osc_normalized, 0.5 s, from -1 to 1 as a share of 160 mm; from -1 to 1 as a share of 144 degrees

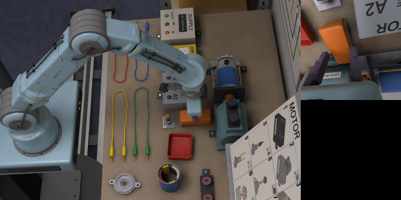R 590 38 59, 0 -1 -100, -1 100 -1, 45. Camera 606 -789 1434, -10 53 -84, 99 0 -11

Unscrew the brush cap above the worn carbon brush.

[0.048, -0.055, 0.632, 0.003, -0.002, -0.220, -0.06]
